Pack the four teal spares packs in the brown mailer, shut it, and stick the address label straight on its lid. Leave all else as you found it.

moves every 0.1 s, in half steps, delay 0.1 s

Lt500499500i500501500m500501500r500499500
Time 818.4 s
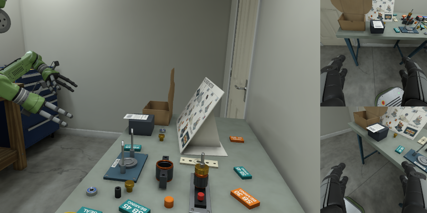C515 R401577477564561547564490424126t518426647i518574647m482574647r482426647e286554440 L374566564577560477477493403126t518574647i518426647m482426647r482574647e290557517

R506494498500502500500t500506500i500494500m500494500r500506500 L506494500t500494500i500506500m500506500r500494500
R515484495501508502500t500512500i500489500m500489500r500511500 L520484502497502499500t500488500i500512500m500512500r500488500
R529470491503514501500t500511500i500489500m500489500r500511500 L539472502496502499500t500489500i500512500m500512500r500488500
R544458486503520503500t500509499i500489499m500489499r500511499 L556458503493502498500t500491500i500511500m500511500r500489500
R554446480503526503500t500506500i500489500m500489500r500511500 L568448501493502498500t500494500i500511500m500511500r500489500
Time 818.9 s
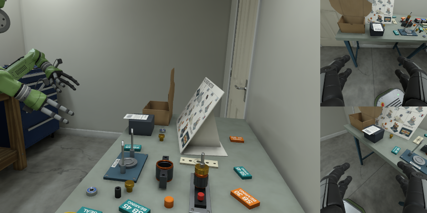C515 R404574476566561544560491421111t518437647i518564647m482564647r482436647e289555440 L378562564577559476476492403110t518563647i518437647m482437647r482563647e291558522

R558438477503530501500t500505500i500489500m500489500r500511500 L575440498497502497500t500495500i500511500m500511500r500489500
R557432475504530499500t500506500i500488500m500488500r500512500 L576438494t500495500i500511500m500511500r500489500
R554432472504532499500t500507500i500489500m500489500r500511500 L575436492501500496500t500493500i500511500m500511500r500489500
R551432471504532499500t500508500i500496500m500496500r500504500 L573434493504496494500t500492500i500504500m500504500r500496500
R551430471504532499500t500508500i500496500m500496500r500504500 L573434493506494494500t500491500i500505500m500505500r500495500
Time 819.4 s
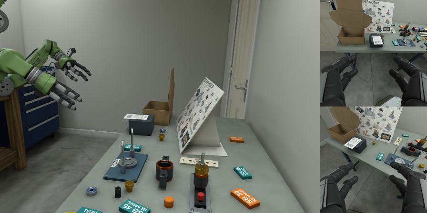C515 R421556469576560525535495407082t518448647i518546647m482546647r482454647e306557441 L400546563578557473474490404083t518553647i518454647m482454647r482546647e303559540

R551428469503532497500t500508500 L573434493508494493500t500492500
R551428469503532497500t500503500i500487499m500487499r500513499 L575434497511492494500t500497500i500512499m500512499r500488499e577484536
R551430469501532497500t500499500i500499500m500499500r500501500 L573436499510488497500t500502500i500501500m500501500r500499500e583482529
R551430469502532499500t500499500i500499500m500499500r500501500 L573436499510486497500t500501500i500501500m500501500r500499500
R551430469502532499500t500502500i500505500m500505500r500495500e595474521 L571438498506486500500t500498499i500495500m500495500r500505500
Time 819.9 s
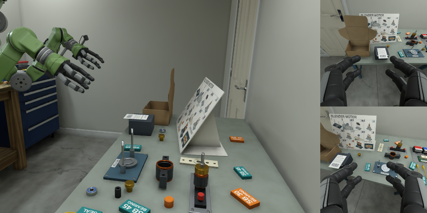C515 R435538460581558504507497400069t518454647i518539647m482539647r482461647e327554445 L420529562581556484482498402069t518546647i518461647m482461647r482539647e323554551

R549430469500530500500t500503500 L563442498504486505500t500496500
R544430473501528502500 L549452496502486508500i500498500m500498500
R536434476503526503500 L532466496500490506500t500499500r500501500
R525446479503522501500 L516480497499494503500
R514462485502514499500 L504490499
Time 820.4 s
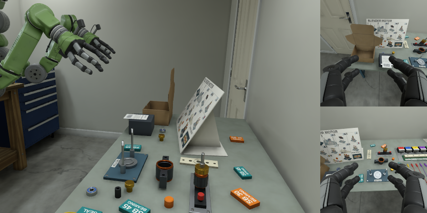C515 R448520452578560485481500402070t518457647i518543646m482543646r482457646e350544450 L434517562580560494493500400069t518543647i518457647m482457647r482543646e342543553

R506478492502508499500
R501490496
hold
hold
hold
hold
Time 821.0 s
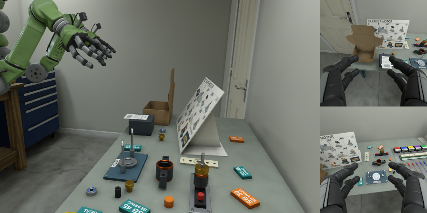C515 R449517450577560481476500403070t518457647i518543646m482543646r482457646e355540451 L435517562580560494493500400070t518543646i518457647m482457647r482543646e343542553

L496498499
hold
hold
hold
hold
B504502499
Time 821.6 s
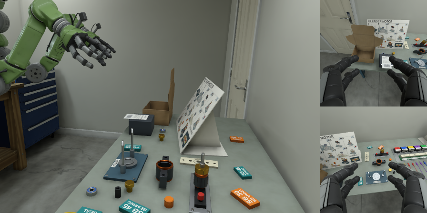C515 R449517450577560481476500403070t518457647i518543646m482543646r482457646e355540451 L434516562580560494493500400070t518543646i518457647m482457647r482543646e343542553

B511506497
B519510495
L504504505501500502500 B527513493
B534516492
B540520490
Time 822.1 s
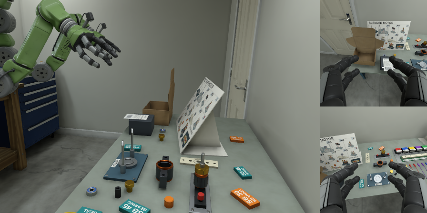C515 R456516453577560480474501403070t518457647i518543646m482543646r482457646e361540455 L443516565580560493492500400070t518543646i518457647m482457647r482543646e350542557

R503500503 B544523489
B549524487
B552526487
B555527486
B556528486
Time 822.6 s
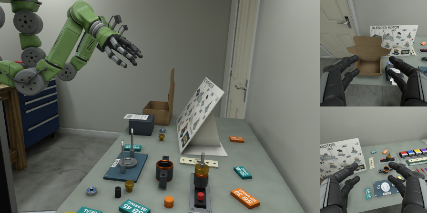C515 R475516462576560477471500404070t518457647i518543646m482543646r482457646e381540468 L466516574579560490488500401070t518543646i518457647m482457647r482543646e375542570

B557528485
B556528486
B555527486
B552525487
B548524488
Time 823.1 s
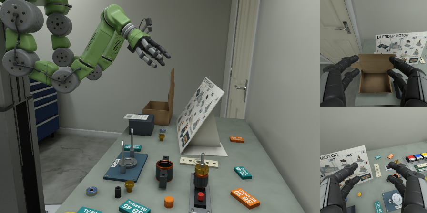C515 R501517472575560473466500406070t518457647i518543646m482543646r482457646e407540483 L498517585578561486482500402070t518543646i518457647m482457647r482543646e406542585

B542522489
B537519490
B531515492
B525512494
B517509496
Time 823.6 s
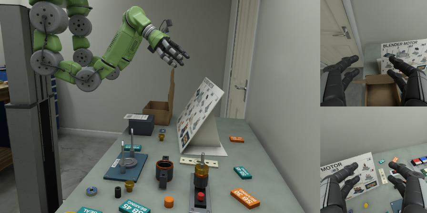C515 R521517479574560469462500408070t518457647i518543646m482543646r482457646e426540493 L523517592578560483478500402070t518543646i518457647m482457647r482543647e429542595

B510505497
hold
hold
hold
hold
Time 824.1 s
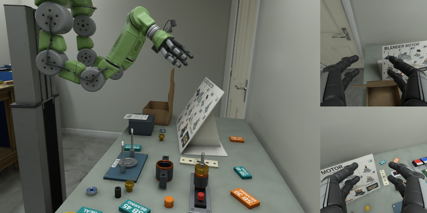C515 R523516479574560469461500408070t518457647i518543646m482543646r482457646e430540495 L526516592578560482478500403070t518543646i518457647m482457647r482543646e434542597

hold
hold
hold
hold
hold
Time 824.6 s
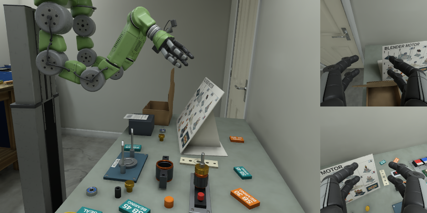C515 R524517479573560469461500408070t518457647i518543646m482543646r482457646e431540495 L527517592578561482478500403070t518543646i518457647m482457647r482543646e435542597

R484504484 L484502484t500502500i500498500m500498500r500502500
R477514468 L474508466500504500500t500508500i500492500m500492500r500508500
R463526445501500502500 L463516445500512500500t500512500i500487500m500487500r500513500
R451534428501498504500 L451522428500520500500i500489500m500489500r500511500
R443540418 L445526417501526502500t500506500
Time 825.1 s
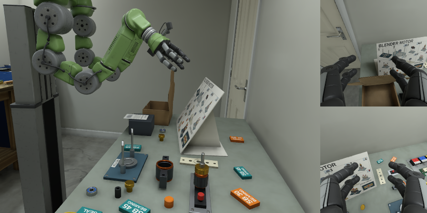C515 R518521471573561469461500408070t518457647i518543646m482543646r482457646e426542492 L521519584577560478472500404088t518552647i518448647m482448647r482552647e431544594

R440540414501498504500 L442528412501530502500
R440542414502498506500 L446528412503534501500
R440542414502498506500e473506490 L448530412501536502500e470522487
R443542416501498504500 L452532411501536502500
R443540416499498504500 L454536410501538502500
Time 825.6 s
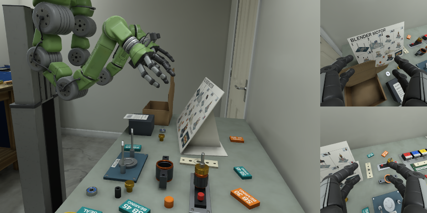C515 R503532448571565473464500407070t518457647i518543646m482543646r482457646e412548486 L506527560567562459447501415095t518556647i518445647m482445647r482555647e420550590

R441540416499498504500 L456534409500538500500
R441542416502498506500 L456538411501538502500
R440542414502498506500 L458540411501538502500
R440542414502498506500 L462542409499540503500
R441542416500498506500 L464542409498540501500
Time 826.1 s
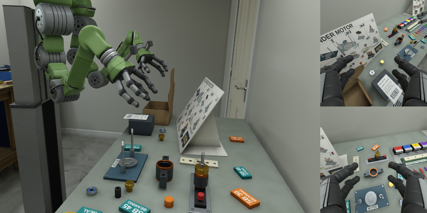C515 R489542428570567475466500406070t518457647i518543646m482543646r482457646e405551484 L496536538551563441424502436095t518556647i518445647m482445647r482555647e414554587

R443540416500498506500e499508473 L466546410501538502500e498504494
R441540416 L466548410501538502500
R440540414501498504500 L467548412500538500500
R440542414502498506500 L467550412500536500500
R441540416500498506500 L468552414500534500500
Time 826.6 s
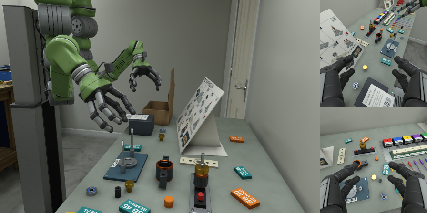C515 R472555403567571479469501405070t518457647i518543646m482543646r482457646e404552477 L485550510524564427405501469095t518556647i518445647m482445647r482555647e413555583

R442540418 L468554416500534500500
R442538418499500504500 L469554418500532500500
R443538422501500504500 L471552419499528503500
R447534429501500504500 L474548427499524503500
R459526446 L478536446500518500500
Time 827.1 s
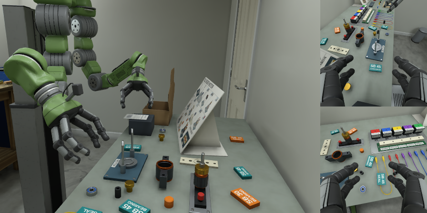C515 R457566381565574481471501404070t518457647i518543646m482543646r482457646e402550464 L476565487502564423400500497095t518556647i518445647m482445647r482555647e417556576

R474516464499500503500 L485524467499510498500
R485506486 L493510485
hold
L499498503500500500500
hold
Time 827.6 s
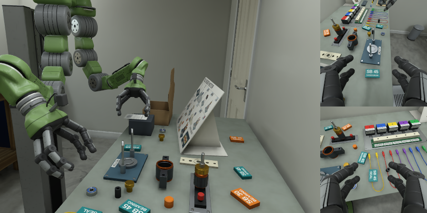C515 R453569375564574481471500404070t518457647i518543646m482543646r482457646e401549458 L474569481497564423400500504095t518556647i518445647m482445647r482555647e418556573

hold
hold
hold
hold
R497496503
hold
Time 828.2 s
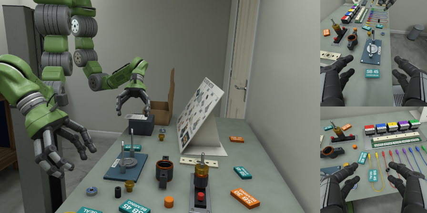C515 R453569374564575481471500404070t518457647i518543646m482543646r482457646e401549458 L474569480497564424400500504095t518556647i518445647m482445647r482555647e418556573

hold
hold
R499502503 L497502503
R499514503e500518500 L497514503e502516499
R499532503e500536500 L499532503e502534499
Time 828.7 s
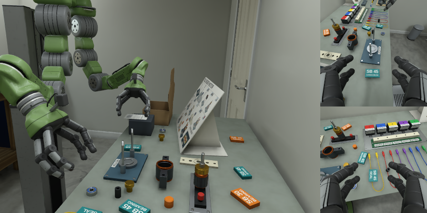C515 R453570375564574481471500404070t518457647i518543646m482543646r482457646e401549458 L474570481497564424400500504095t518556647i518445647m482445647r482556647e418556573

R499546503e500546500 L499548503e502546499
R498552501e499546503 L499552503e500546500
R498550501e499546503 L498550501e500544500
R497542503e500544500 L498544501e500542500
R497534503e499542498 L497536503e502542499
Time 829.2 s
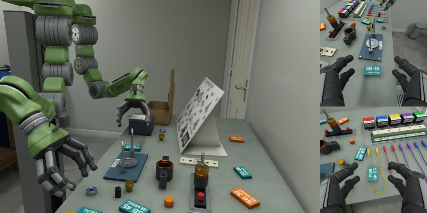C515 R453582374564575481471500404070t518457647i518543646m482543646r482457646e401560459 L474582481497564424400500504095t518556647i518445647m482445647r482555647e418567573

R497524503e501536496 L497524503e503538497
hold
hold
hold
R498500501
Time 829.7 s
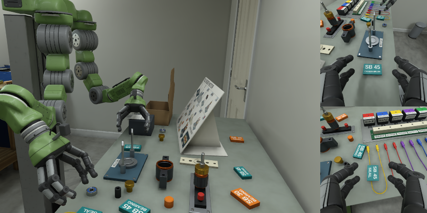C515 R453587375564574481471500404070t518457647i518543646m482543646r482457646e401567458 L474587481497564424400500504095t518556647i518445647m482445647r482555647e418574573

hold
R501504502t500504500i500496500m500496500r500504500 L498504501t500494500i500503500m500503500r500496500
R505516503t500509500i500495500m500495500r500505500 L499518496t500493500i500509500m500509500r500495500
R511532501t500505500i500495500m500495500r500505500 L501534491i500505500m500505500r500495500
R519548500t500505500i500495500m500495500r500505500 L501548485t500498500i500505500m500505500r500495500
R523556499t500504500i500495500m500495500r500505500 L501556483i500504500m500504500r500495500
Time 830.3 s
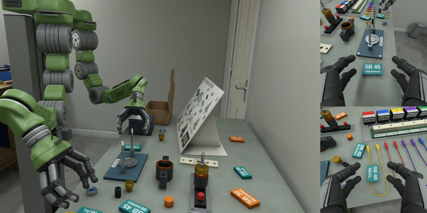C515 R454591375564575481471500404060t518463647i518539646m482539646r482461646e402568459 L474591480497565424400500504083t518550647i518450647m482450647r482551647e418574573

R521554499497502499500t500501500i500499500m500499500r500501500 L499554484r500495500
R515544499t500505499i500494499m500494499r500506499 L499544485t500498500r500497500
R511532501t500501500i500498500m500498500r500502500 L499530490t500501500
R506520500t500505499i500494499m500494499r500506499 L496520495t500496500i500507500m500507500r500493500
Rt500499501i500500501m500500501r500500501 Lt500497500i500501500m500501500r500499500
